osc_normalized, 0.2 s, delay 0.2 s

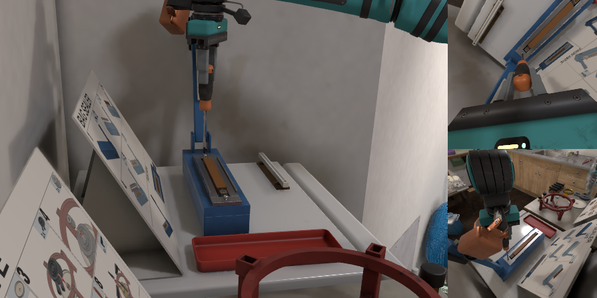R 646 -432 254, 0 -3 -100, 65 76 -2, 31. Camera 975 570 429, -33 -89 -31, -94 34 2

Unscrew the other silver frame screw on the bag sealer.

[0.000, 0.000, 0.000, 0.000, 0.000, 0.000, 0.61]
